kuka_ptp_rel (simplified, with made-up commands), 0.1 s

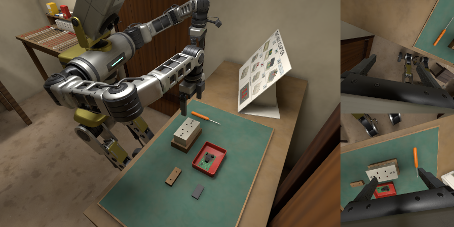R joints 102 11 -92 87 -79 91 -94, 430 14 159, 1 0 -100, 18 98 1, 110. L joints 103 72 -75 115 106 -113 47, 350 320 235, -1 0 -100, 0 -100 0, 110. Torso joints 366. Base. Camera 618 -555 668, -33 65 -68, 91 41 -5

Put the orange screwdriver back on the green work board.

R: PTP_REL {A1 0.12, A2 0.33, A3 0.10, A4 0.49, A5 0.11, A6 0.09, A7 0.18}
